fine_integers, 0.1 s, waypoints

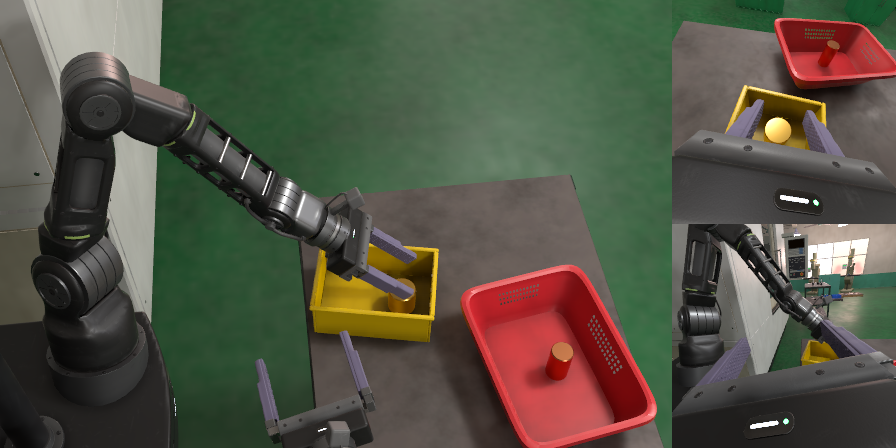R 397 -15 269, -16 98 -7, 97 17 15, 110. L 576 225 100, 76 -16 -63, -21 -98 0, 63. Camera 411 -655 1356, 4 62 -78, 99 -10 -3
39701,-1485,26884,-10479,-14387,-11691,11000,57617,22491,9970,27383,-2981,13130,6251

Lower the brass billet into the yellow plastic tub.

39731,-1460,26881,-10490,-14399,-11699,11000,56162,22346,15978,27400,-3008,13107,10251
